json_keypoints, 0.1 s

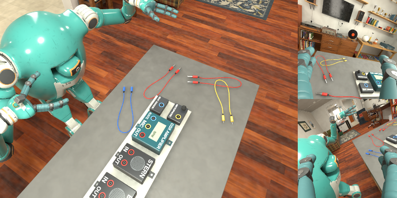R 301 -177 264, 0 99 -13, 92 -6 -40, 126, tips 0 -75 146, 12 74 147, -12 74 147. L 448 390 330, 99 -11 -7, -9 -96 26, 126, tips 0 75 145, 12 -74 147, -12 -74 147. Base. Camera 864 -357 849, -33 49 -81, 82 57 1
{"right": {"points": [300.5, -295.8, 280.3, 233.9, -172.8, 293.6, 367.7, -180.9, 235.3], "thumb": [0.0, -74.9, 145.6], "index": [11.5, 73.6, 146.7], "middle": [-11.5, 73.6, 146.7]}, "left": {"points": [328.9, 403.2, 338.8, 441.6, 320.0, 349.7, 454.2, 460.4, 311.1], "thumb": [0.0, 75.2, 145.4], "index": [11.5, -74.1, 146.5], "middle": [-11.5, -74.1, 146.5]}, "base": [0.0, 0.0, 0.000]}

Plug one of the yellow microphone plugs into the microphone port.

{"right": {"points": [300.2, -294.4, 280.8, 233.6, -171.4, 293.8, 367.3, -179.6, 235.7]}, "left": {"points": [328.6, 404.5, 338.5, 441.3, 321.3, 349.5, 453.9, 461.6, 310.7]}, "base": [-5.3, 11.9, -0.055]}
